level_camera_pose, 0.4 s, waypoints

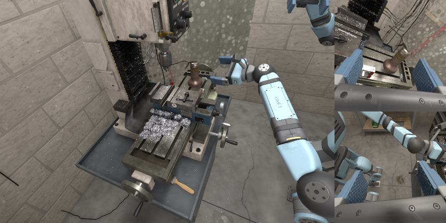R 488 248 730, -30 39 -87, -95 -10 28, 94. L 161 420 651, -82 13 55, 48 -36 80, 94. Camera 1540, -9 70 71, 99 13 0
R622562432470539413405490528094 L540605413418513555548464580094

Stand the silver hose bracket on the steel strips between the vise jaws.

L546623413414537535538500592094
